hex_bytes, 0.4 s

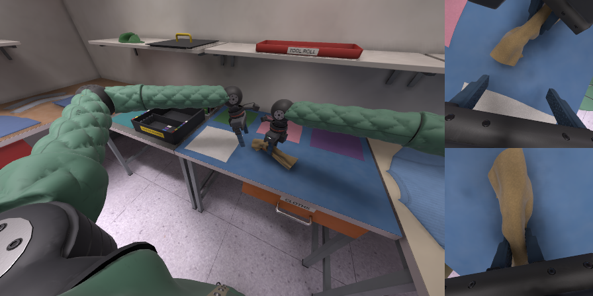R 234 477 529, 0 100 0, 71 0 70, 21. L 107 436 580, 33 94 -9, -27 0 -96, 100. Base. Camera 1269, 0 66 75, 100 0 0

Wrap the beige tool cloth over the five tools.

800800800800800800E3F8837998817C476599B566800800800
